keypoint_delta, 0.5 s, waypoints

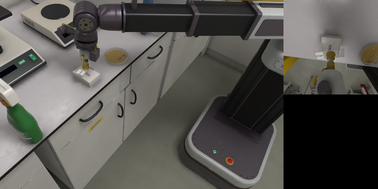R -144 554 542, -11 99 -2, 29 5 96, 0. Camera 605, 7 78 62, 100 -9 0

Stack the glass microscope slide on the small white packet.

R488519498526503504526502504
